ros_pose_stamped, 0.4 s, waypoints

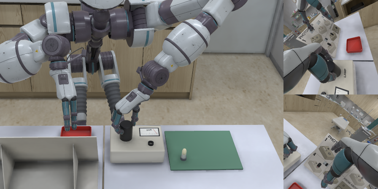R 610 -198 987, 0 0 -100, 100 0 0, 119, tips 21 -14 152, 30 130 154, 6 130 155. L 580 25 870, 0 -1 -100, -37 93 0, 45, tips 21 -24 153, 31 -89 155, 6 -89 155. Camera 1825 -279 1935, -78 23 -58, 25 97 5
right_pose: {position: {x: 0.6098, y: -0.1981, z: 0.9865}, orientation: {x: -0.707, y: -0.707, z: 0.000, w: 0.001}}
right_gripper: {position: 0.1190}
right_thumb: {thumb_x: 0.0213, thumb_y: -0.0135, thumb_z: 0.1519}
right_index: {index_x: 0.0300, index_y: 0.1296, index_z: 0.1536}
right_middle: {middle_x: 0.0057, middle_y: 0.1302, middle_z: 0.1545}
left_pose: {position: {x: 0.5795, y: 0.0247, z: 0.8696}, orientation: {x: 0.189, y: -0.982, z: 0.002, w: 0.002}}
left_gripper: {position: 0.0447}
left_thumb: {thumb_x: 0.0206, thumb_y: -0.0236, thumb_z: 0.1533}
left_index: {index_x: 0.0305, index_y: -0.0885, index_z: 0.1548}
left_middle: {middle_x: 0.0060, middle_y: -0.0889, middle_z: 0.1549}

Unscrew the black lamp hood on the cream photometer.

right_pose: {position: {x: 0.6099, y: -0.1977, z: 0.9864}, orientation: {x: -0.707, y: -0.707, z: 0.000, w: 0.000}}
left_pose: {position: {x: 0.5792, y: 0.0243, z: 0.8695}, orientation: {x: 0.315, y: -0.949, z: 0.003, w: 0.003}}
left_gripper: {position: 0.0300}
left_thumb: {thumb_x: 0.0228, thumb_y: -0.0416, thumb_z: 0.1498}
left_index: {index_x: 0.0299, index_y: -0.0776, index_z: 0.1518}
left_middle: {middle_x: 0.0062, middle_y: -0.0833, middle_z: 0.1535}
